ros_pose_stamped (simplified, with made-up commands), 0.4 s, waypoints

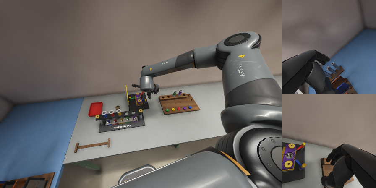R 553 -242 191, -3 -8 -100, 70 -72 3, 43, tips 17 17 123, 26 76 124, 6 77 124, -13 40 67. L 347 602 356, 0 1 -100, -23 -97 -1, 96, tips 17 13 122, 29 -106 123, 6 -107 125, -18 -107 121. Base. Head -17 48. Camera 126 -24 721, 64 -20 -74, -30 -95 0
right_pose: {position: {x: 0.5530, y: -0.2419, z: 0.1907}, orientation: {x: 0.926, y: 0.375, z: -0.030, w: 0.030}}
right_gripper: {position: 0.0432}
right_thumb: {thumb_x: 0.0167, thumb_y: 0.0168, thumb_z: 0.1230}
right_index: {index_x: 0.0262, index_y: 0.0762, index_z: 0.1243}
right_middle: {middle_x: 0.0056, middle_y: 0.0769, middle_z: 0.1244}
right_ring: {ring_x: -0.0131, ring_y: 0.0403, ring_z: 0.0666}
left_pose: {position: {x: 0.3466, y: 0.6022, z: 0.3562}, orientation: {x: -0.993, y: 0.117, z: 0.000, w: 0.003}}
left_gripper: {position: 0.0960}
left_thumb: {thumb_x: 0.0169, thumb_y: 0.0127, thumb_z: 0.1220}
left_index: {index_x: 0.0291, index_y: -0.1060, index_z: 0.1235}
left_middle: {middle_x: 0.0056, middle_y: -0.1069, middle_z: 0.1246}
left_ring: {ring_x: -0.0180, ring_y: -0.1070, ring_z: 0.1210}
base: {forward: 0.0000, left: 0.0000, turn_left: 0.000}
head: {pan: -0.302, tilt: 0.834}

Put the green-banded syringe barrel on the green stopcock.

right_pose: {position: {x: 0.5843, y: -0.4061, z: 0.1738}, orientation: {x: 0.910, y: 0.412, z: -0.026, w: 0.029}}
right_thumb: {thumb_x: 0.0168, thumb_y: 0.0161, thumb_z: 0.1231}
right_index: {index_x: 0.0258, index_y: 0.0762, index_z: 0.1244}
right_middle: {middle_x: 0.0056, middle_y: 0.0768, middle_z: 0.1244}
right_ring: {ring_x: -0.0132, ring_y: 0.0403, ring_z: 0.0667}
left_pose: {position: {x: 0.3463, y: 0.6025, z: 0.3561}, orientation: {x: -0.993, y: 0.117, z: 0.001, w: 0.003}}
